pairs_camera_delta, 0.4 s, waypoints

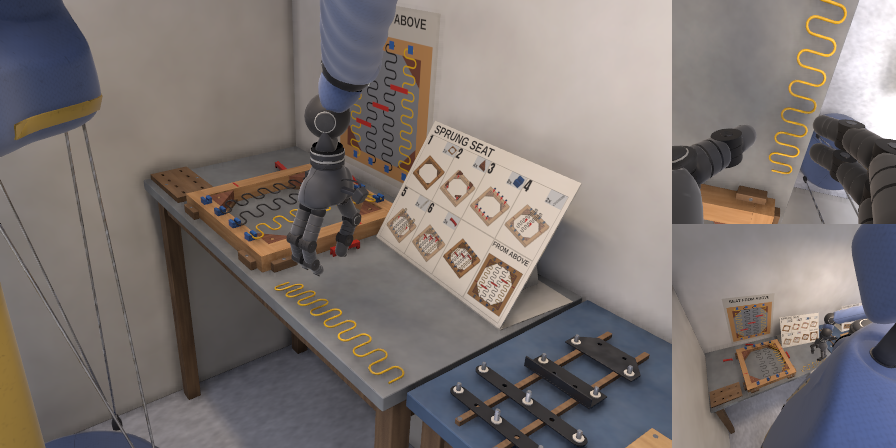R -17 56 1164, -1 89 45, -69 32 -65, 55, tips 0 -39 177, 15 38 179, -15 38 178. Base. Camera 696, 0 -89 -45

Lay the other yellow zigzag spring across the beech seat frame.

position x=+5 y=+64 z=-20 rotation rx=-0.2 ry=+9.9 rz=+5.2 thumb thumb_x=+0 thumb_y=+0 thumb_z=+0 index index_x=+0 index_y=+0 index_z=+0 middle middle_x=+0 middle_y=+0 middle_z=+0 | base forward=+0 left=+0 turn_left=+0.0
